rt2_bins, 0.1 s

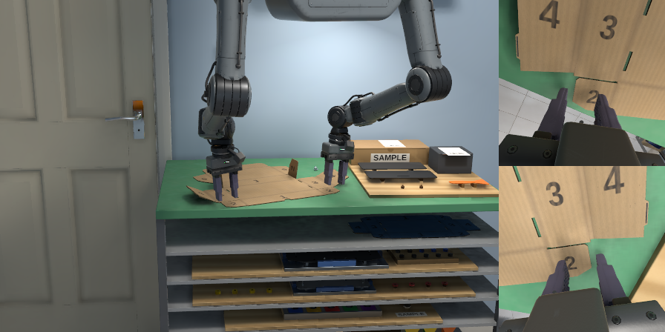R 256 -195 884, 0 8 -100, 0 -100 -8, 40. L 256 181 883, 0 -8 -100, 0 -100 8, 40. Base. Camera -1400 851 1442, 88 -40 -25, -41 -91 0

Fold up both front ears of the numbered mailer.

0 128 129 125 128 128 128 146 128 127 124 128 128 128 147 128 128 128
